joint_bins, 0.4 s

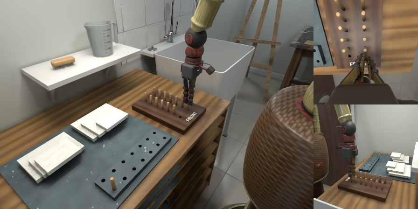R joints -1 18 43 99 0 20 -9, 500 11 829, 0 0 -100, 17 -98 0, 9. Torso joints 265. Base. Camera 42 613 1310, 62 -55 -56, -67 -75 -1

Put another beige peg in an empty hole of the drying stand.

128 133 130 125 128 125 128 0 128 128 128 128
